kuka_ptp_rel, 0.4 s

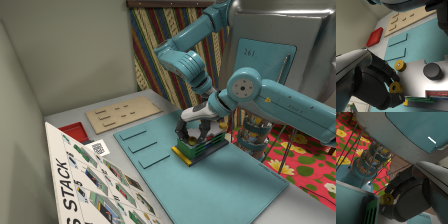R joints 64 18 -74 98 97 -93 -82, 314 -23 98, 0 1 -100, -93 36 0, 22, tips 16 28 124, 23 66 125, 6 66 125. L joints 50 27 -57 109 45 -71 11, 454 28 99, 0 0 -100, -60 80 0, 22, tips 15 -28 125, 24 -64 125, 6 -65 126. Torso joints 323. Base. Camera 752 322 443, -49 -70 -52, -82 57 0

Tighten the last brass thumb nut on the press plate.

R: PTP_REL {A1 -8.50, A2 12.80, A3 5.32, A4 18.02, A5 -16.72, A6 20.22, A7 42.14}
R: GRIP(3.0)
R: SET_thumb({thumb_x 1.5, thumb_y 15.3, thumb_z -4.8})
R: SET_index({index_x -1.2, index_y -8.0, index_z -1.9})
R: SET_middle({middle_x 0.0, middle_y -7.1, middle_z -3.0})
L: PTP_REL {A1 10.20, A2 -3.95, A3 -3.32, A4 -20.77, A5 36.07, A6 -3.92, A7 -56.99}
L: GRIP(3.6)
L: SET_thumb({thumb_x 1.2, thumb_y -15.7, thumb_z -4.8})
L: SET_index({index_x -1.2, index_y 4.6, index_z -2.4})
L: SET_middle({middle_x 0.0, middle_y 5.8, middle_z -3.6})
